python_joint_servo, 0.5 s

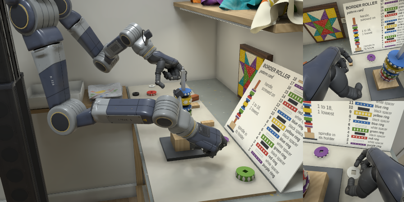R joints 33 16 -10 77 35 -60 -7, 548 -291 53, 12 45 -88, 97 -26 0, 19, tips 17 23 107, 17 69 108, 6 44 64, -10 41 58, -22 41 52. L joints 11 37 -64 101 7 -81 81, 486 -69 201, 8 -46 -89, -98 -20 2, 39, tips 15 -9 116, 15 -84 116, 6 -44 74, -10 -41 66, -22 -39 60. Torso joints 647. Base. Camera 290 -1111 544, 10 93 -35, 99 -13 -5
right.servo_j([0.584, 0.287, -0.179, 1.342, 0.610, -1.043, -0.124])
right.gripper.move(0.019)
right.move_thumb(0.017, 0.023, 0.107)
right.move_index(0.017, 0.069, 0.108)
right.move_middle(0.006, 0.044, 0.064)
right.move_ring(-0.010, 0.041, 0.058)
right.move_little(-0.022, 0.041, 0.052)
left.servo_j([0.192, 0.644, -1.110, 1.760, 0.123, -1.406, 1.421])
left.gripper.move(0.039)
left.move_thumb(0.015, -0.009, 0.116)
left.move_index(0.015, -0.084, 0.116)
left.move_middle(0.006, -0.044, 0.074)
left.move_ring(-0.010, -0.041, 0.066)
left.move_little(-0.022, -0.039, 0.060)
torso.move(0.647)
base.move(0.000, 0.000, 0.000)

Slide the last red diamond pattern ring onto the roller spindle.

right.servo_j([0.604, 0.314, -0.234, 1.718, 0.532, -1.370, 0.132])
right.gripper.move(0.004)
right.move_thumb(0.017, 0.027, 0.105)
right.move_index(0.018, 0.063, 0.106)
right.move_middle(0.006, 0.045, 0.064)
right.move_ring(-0.010, 0.043, 0.057)
left.servo_j([0.776, 0.336, -1.262, 1.919, 0.148, -1.258, 0.988])
left.move_little(-0.021, -0.039, 0.059)
